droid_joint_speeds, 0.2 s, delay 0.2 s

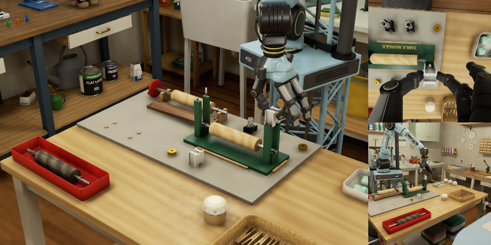R joints -25 20 24 114 -8 47 -54, 459 413 198, -1 4 -100, -28 96 4, 24, tips 0 -24 176, 30 95 176, 0 23 178, -30 94 176. Torso joints 491. Base. Camera 1444 1498 936, -47 -75 -47, -84 54 -2

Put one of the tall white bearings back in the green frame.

[-0.04, 0.12, -0.03, 0.07, -0.08, -0.18, 0.06, 0.94, 0.000, 0.000, 0.000, 0.000, 0.000, 0.000, 0.000, 0.000, 0.000, 0.000, 0.000, 0.000, 0.000, 0.000, 0.000, 0.00]
